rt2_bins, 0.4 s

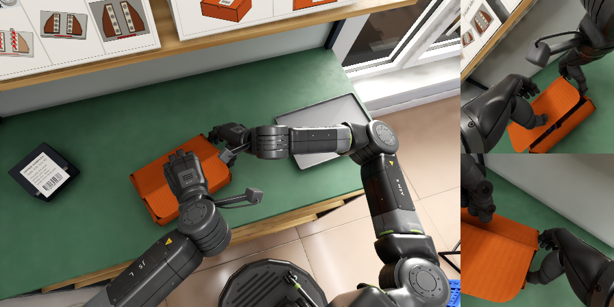R 554 -114 938, 2 30 -96, 99 -14 -3, 68, tips 16 5 124, 22 90 125, 4 87 125, -13 88 122, -27 90 109. L 516 -5 1028, 24 -6 -97, -93 26 -25, 51, tips 15 -14 124, 21 -80 125, 4 -80 125, -13 -81 122, -27 -83 109. Base. Camera 308 65 1652, 29 -26 -92, -61 -79 3

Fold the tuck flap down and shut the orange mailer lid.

0 128 128 128 128 128 128 82 128 128 128 128 128 128 128 128 128 128 128 128 128 128 128 128 121 116 117 91 129 117 128 128 128 128 128 128 128 128 128 128 128 128 128 128 128 128 128 128
